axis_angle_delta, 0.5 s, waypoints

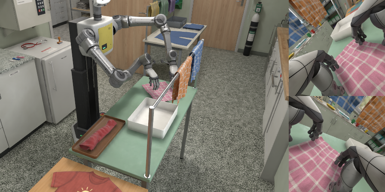R 573 -34 887, 2 -2 -100, 84 -55 2, 56, tips 13 15 134, 25 87 135, 7 87 135, -12 87 132. L 689 81 888, 2 -2 -100, -54 84 -2, 56, tips 13 -15 134, 25 -86 135, 7 -87 136, -12 -88 131. Base. Camera 1157 -1700 1847, -32 80 -51, 92 39 4

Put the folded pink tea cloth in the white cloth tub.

right position: -0.3 -0.5 -4.8; rotation: -0.04 0.04 1.00 1.3; gripper: 5.6; thumb: 0.0 0.0 0.0; index: 0.0 0.0 0.0; middle: 0.0 -0.1 0.0; ring: 0.0 0.0 0.0
left position: -0.7 -0.3 -4.7; rotation: -0.05 0.15 0.99 1.3; gripper: 5.6; thumb: 0.0 0.0 0.0; index: 0.0 0.0 0.0; middle: 0.0 0.0 0.0
base: 0.0 0.0 0.0
